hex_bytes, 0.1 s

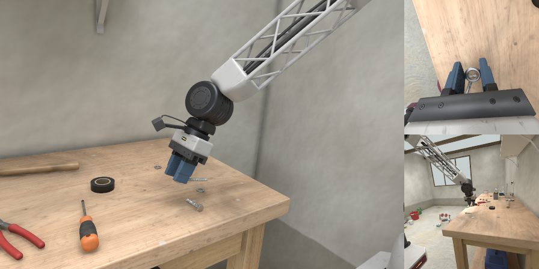R -35 309 694, -35 90 -25, -59 0 81, 30. Camera 1275, 2 28 96, 100 -8 0

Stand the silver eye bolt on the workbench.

6C580A76A8447FB778FDA
